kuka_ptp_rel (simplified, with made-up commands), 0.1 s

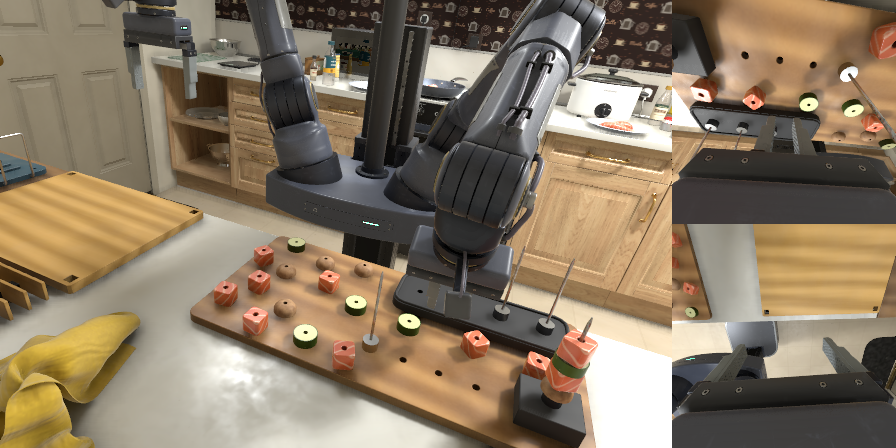R joints -18 -7 -23 103 -23 83 -2, 331 -339 262, 0 0 -100, 0 -100 0, 110. L joints 4 48 4 69 -22 89 9, 498 246 84, -41 1 -91, -1 -100 0, 24. Torso joints 522. Base. Camera 976 228 421, -85 -26 -46, -34 94 9

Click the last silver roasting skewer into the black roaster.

L: PTP_REL {A1 -1.44, A2 3.66, A3 0.07, A4 -6.68, A5 0.26, A6 3.19, A7 0.06}
